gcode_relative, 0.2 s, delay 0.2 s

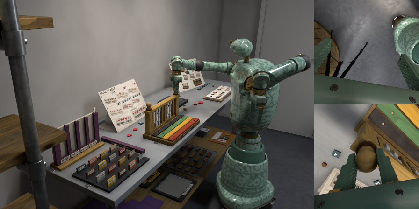R 571 -12 228, -1 0 -100, -38 92 1, 31. L 175 564 275, 0 1 -100, 0 -100 -1, 110. Base. Camera 663 1927 839, 2 -94 -35, -100 -2 0

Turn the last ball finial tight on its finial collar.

T1 G91 G1 X-0.4 Y0.2 Z0.0 A0.0 B0.0 C0.0 S46.5
